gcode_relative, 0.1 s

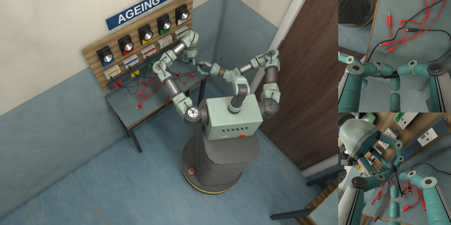R 508 91 958, 54 84 0, 20 -13 -97, 22, tips 0 -19 147, 17 10 147, -16 10 147. L 545 157 952, 0 0 -100, 16 99 0, 11, tips 0 14 131, 10 -6 131, -14 -6 132. Base. Camera -526 369 2298, 45 -2 -89, -10 -99 -3

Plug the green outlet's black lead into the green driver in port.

T1 G91 G1 X-0.2 Y-0.4 Z0.2
T2 G91 G1 X-0.2 Y-0.3 Z0.2 A0.0 B0.0 C0.0 S0.0
M100 (base) 2.4 0.7 -0.7
